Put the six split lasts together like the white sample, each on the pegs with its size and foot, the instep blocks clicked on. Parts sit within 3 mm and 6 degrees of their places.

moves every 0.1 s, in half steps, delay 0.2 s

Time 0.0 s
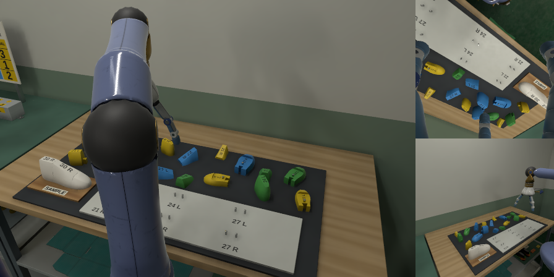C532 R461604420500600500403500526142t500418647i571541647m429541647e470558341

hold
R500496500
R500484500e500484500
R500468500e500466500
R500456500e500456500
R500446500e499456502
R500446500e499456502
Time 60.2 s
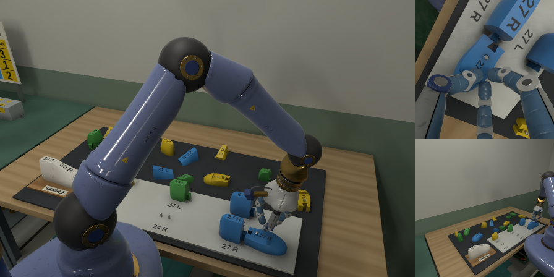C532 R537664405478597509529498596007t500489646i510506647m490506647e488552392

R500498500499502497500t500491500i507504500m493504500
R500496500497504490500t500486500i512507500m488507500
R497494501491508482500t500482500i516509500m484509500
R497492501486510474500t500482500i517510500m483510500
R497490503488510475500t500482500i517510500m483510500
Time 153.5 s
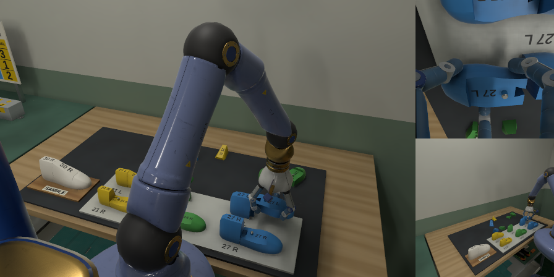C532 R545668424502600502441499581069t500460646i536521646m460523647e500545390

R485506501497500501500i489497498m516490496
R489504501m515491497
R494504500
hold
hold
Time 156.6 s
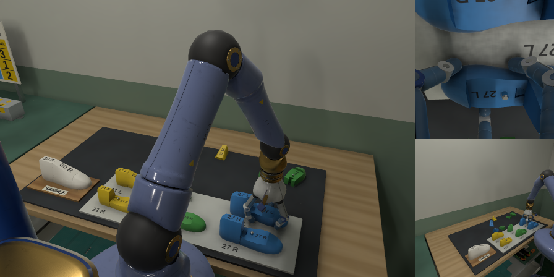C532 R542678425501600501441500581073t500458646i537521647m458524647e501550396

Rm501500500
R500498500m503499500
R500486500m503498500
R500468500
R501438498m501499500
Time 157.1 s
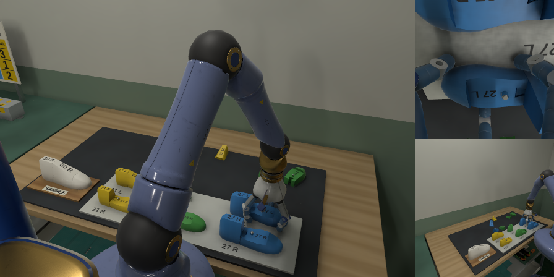C532 R542678425501600501441500581085t500450646i543525647m455526647e501550396

R501418503
R507420515500498500500
R519440532497496501500t500503500i497499500m502499500
R537466564497492501500i496498500m504498500
R554486590499488502500t500507500i491495499m508495499
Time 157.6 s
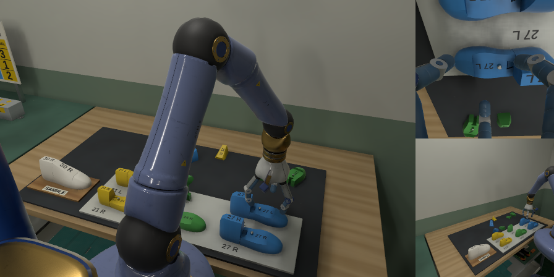C532 R543661427501600501440500580084t500450646i543525647m456525647e495543389

R563498606499486502500t500501500i499499500m501499500
R567500612500486500500
R568502616503486499500m498502500
R568502615503486499500i502501500m499501500e549598566
R566506609502486501500
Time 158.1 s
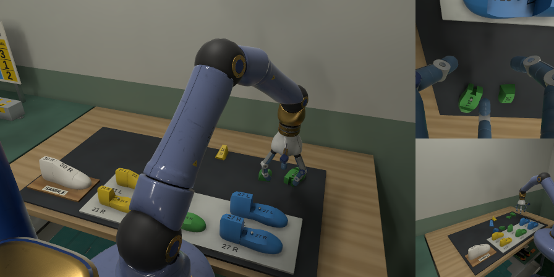C532 R558658452500600499432501573076t500453646i539523647m460523647e504555401

R558510600502488501500
R544520574503492499500
R530528548503494499500
R515520524
R508510509
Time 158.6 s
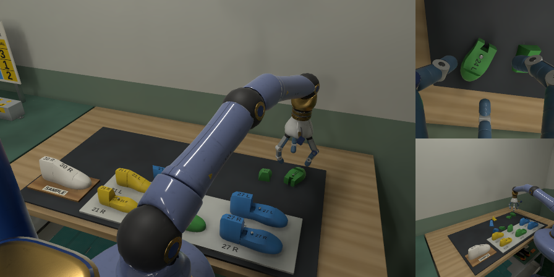C532 R572660476499600498425501566078t500453646i541523646m460523647e518585416

R502500501503500499500
hold
hold
R502514501
R502534501
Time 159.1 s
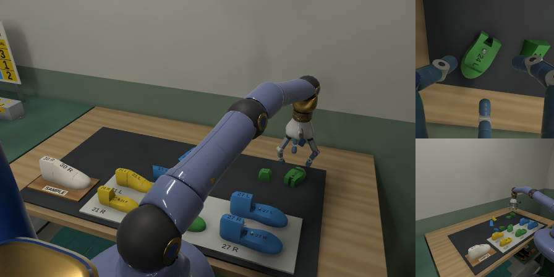C532 R573662478500600499424500565078t500453646i541523646m460523647e520593417

R502560501
R502576501t500503500i497499500m502499500
R502568501501500498500t500505500i496498500m504497500
R502548501i496498500
R500522500t500505500i496497500m504497500
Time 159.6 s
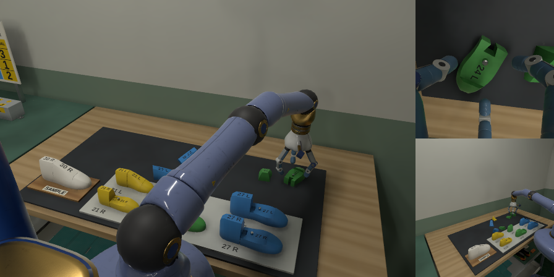C532 R574676478500600499424500565076t500454646i540523646m460523647e521597418

Rt500504500i496498500m504498500
Rt500505500i496498500m504498500
R500500500t500499500i496498500m504498500
Rt500499500i500499500m501500500
Rt500504499i496497499m504498499
Rt500507499i493495498m507496498
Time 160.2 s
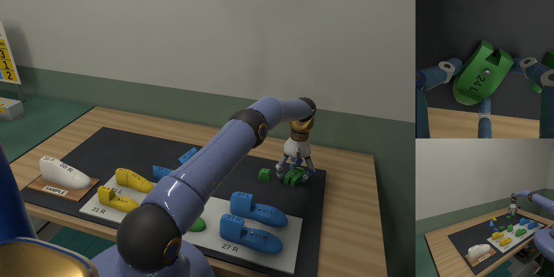C532 R574680478500600500424500565064t500459647i534520647m466520647e521600418

hold
Rt500506499m507495499
R500498500m505495499
R500490500t500507499
R500480500
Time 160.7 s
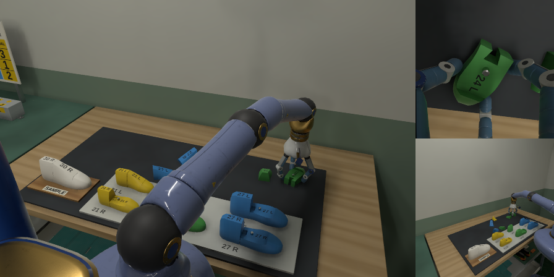C532 R574680478501600500424501565060t500460646i532519646m468520646e521600418

R498464499
R498452499
R500456500
R500470500
R500486500t500506499i497496500m504494499
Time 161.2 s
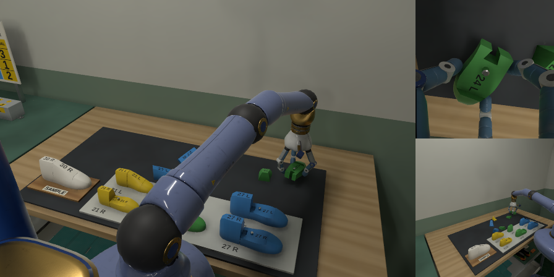C532 R574672478501600500424500565059t500460647i531519646m469520646e521596418

R500494500
hold
hold
R486488493500506500500
R468478487500516500500
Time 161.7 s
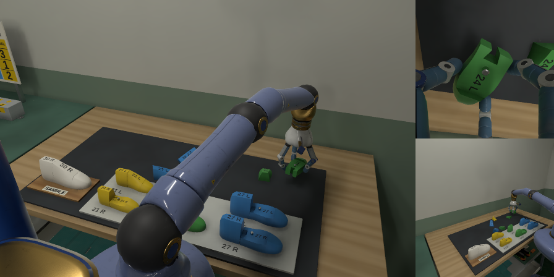C532 R574670478500600500424500565060t500460647i531519647m468519646e521595417

R438478477500528500500
R412488466500540500500
R393492455500548500500e413392487
R385496452497554501500m503494499
R383498451497556501500
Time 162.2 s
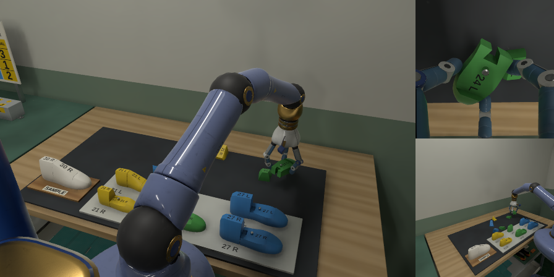C532 R559666472501600501441500581059t500460647i531519647m468519646e511576415

R383500451497554501500
R382498451497554501500
R383498453497554501500
R381500453499556502500i499496499
R383500451499556502500
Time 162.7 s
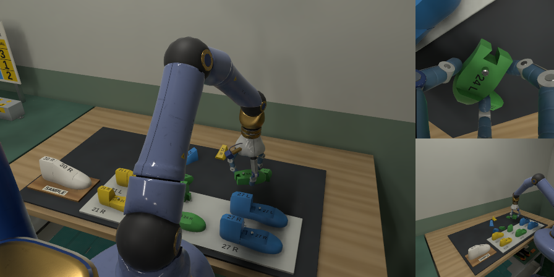C532 R529666460501600500487500599059t500459647i531519647m468518647e489556409

R391500454497552501500
R402504460497546501500
R427514473497532501500
R455520482497520501500
R480514491497510501500
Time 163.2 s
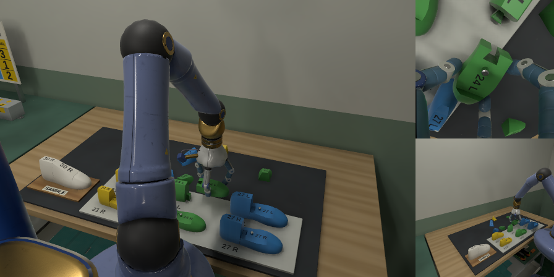C532 R500667448501600500533499594060t500459647i531518646m468518647e471546400

hold
hold
hold
hold
hold
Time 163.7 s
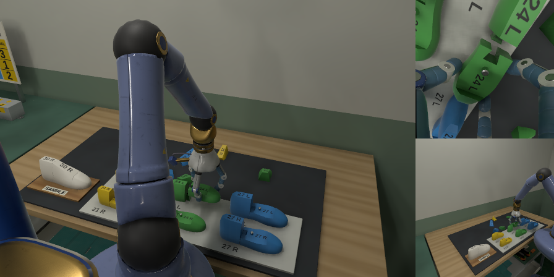C532 R497669447501600499539500592060t500459647i531518646m468518647e468546400

R494502504t500512497i495494498m507492497
R491504508t500513497i493492498m509491497
R487504508
R487502508t500512497m508490497
R492502506
R494504504499500497500
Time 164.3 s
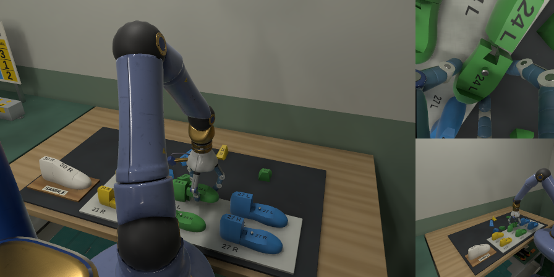C532 R495670448501600499539501592058t500460647i531518646m469518646e467547401

hold
R500500500500500500500
Re496502501
hold
hold
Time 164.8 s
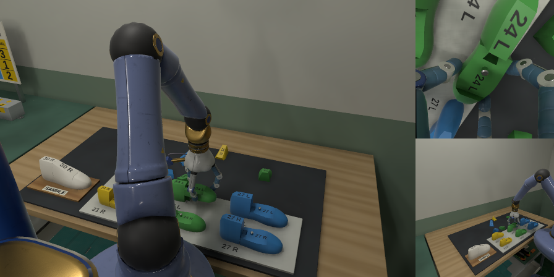C532 R493671449502600499539501592058t500460647i530518646m469518646e466548402

R498500499
R498502499
R498506499
R500510500i495493498
R500512500
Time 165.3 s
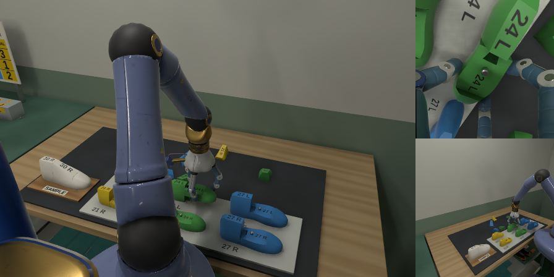C532 R493671449501600499539501592058t500460647i530518646m469518646e465548402

R500514500
R501518498
R500520500
R500518500
R500514500
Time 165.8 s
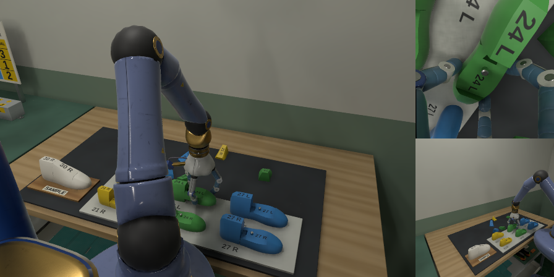C532 R493675449501600499539501592058t500460647i530518646m469518646e465550404

hold
Ri496493498m507490497
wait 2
Rt500506499i498496499m503495499
Rt500501500i499500500m500500501
Rt500499500i501500500m499500500
Rt500498500i502501500m498501500
Rt500498500
Rt500497500i503501500m497501500
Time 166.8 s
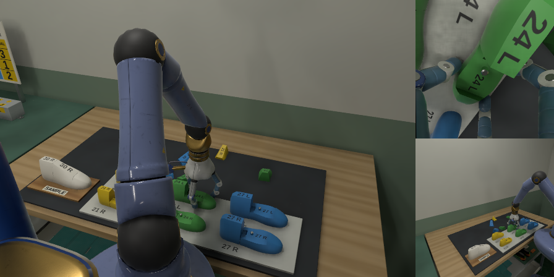C532 R493678449501600499539500592061t500457647i532519646m468519646e466551406

Rt500495500i507504500m492504500
Rt500497500i507504500m493504500
Rt500499500m495503500
hold
R500494500
R500480500
